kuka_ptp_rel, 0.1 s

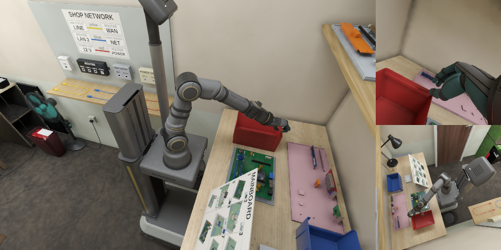R joints -35 8 -7 117 91 -10 -58, 518 224 166, 28 33 -90, 96 -9 27, 13, tips 12 26 104, 20 52 105, 6 52 105. Torso joints 535. Base. Camera 321 -534 839, -25 68 -69, 95 32 -3

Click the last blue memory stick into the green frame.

PTP_REL {A1 0.02, A2 0.04, A3 -0.03, A4 -0.01, A5 -0.19, A6 0.04, A7 0.16}
GRIP(12.7)
